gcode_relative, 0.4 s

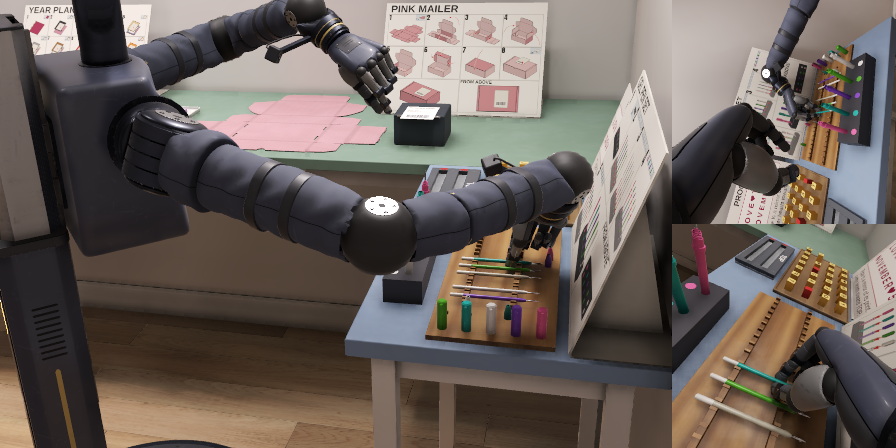R 570 -349 24, -23 21 -95, 67 74 0, 0, tips 15 37 125, 16 54 126, 6 44 72, -10 40 64, -21 39 58. L 491 -79 226, 43 -22 -87, 3 97 -23, 9, tips 15 -30 124, 15 -63 125, 6 -44 74, -10 -40 66, -21 -39 60. Base. Camera -205 -1308 615, 40 83 -39, 89 -45 -5

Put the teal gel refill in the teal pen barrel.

T1 G91 G1 X-0.5 Y0.5 Z6.7 A-0.4 B-0.3 C0.5 S0.0
T1 M100 (middle) 0.0 0.1 -2.2
T1 M100 (ring) 0.0 0.0 -2.1
T1 M100 (little) -0.2 1.1 -2.1
